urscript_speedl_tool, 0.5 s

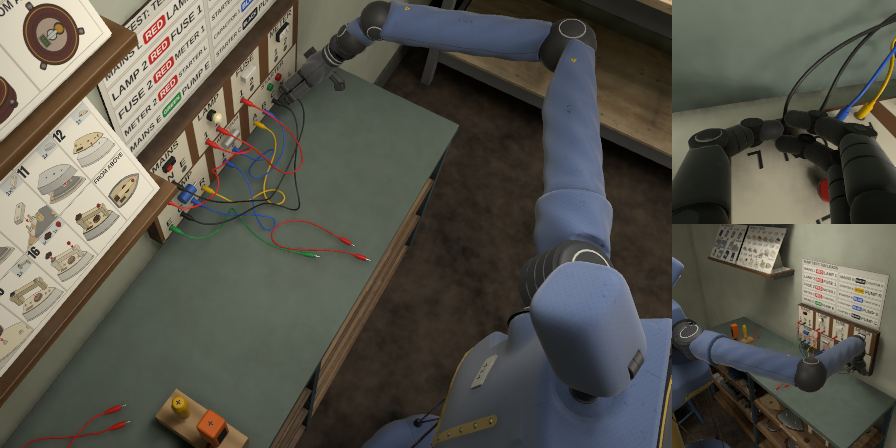R -28 1376 1160, -59 81 1, -45 -32 -84, 0, tips 0 -12 161, 15 10 161, -15 0 155. Base. Camera 1489, 6 87 48, 100 -7 0

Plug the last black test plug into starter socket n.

speedl(in_tool([0.000, -0.001, 0.000, 0.00, 0.00, 0.00]), a=5)
rq_move(214)
set_thumb([0.000, -0.065, 0.028])
set_index([0.000, 0.066, 0.019])
set_middle([0.000, 0.051, 0.016])
set_base([0.000, 0.000, 0.000])
